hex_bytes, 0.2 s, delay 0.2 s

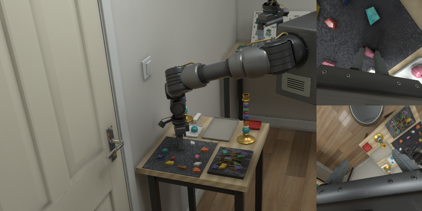R 433 505 1648, 0 100 0, -78 0 -63, 110. L 16 971 1619, -1 100 0, -7 0 100, 25. Camera 989, -4 42 91, 100 9 0

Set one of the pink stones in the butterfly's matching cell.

8008008008008008000007E17E87307E67F5880D2F
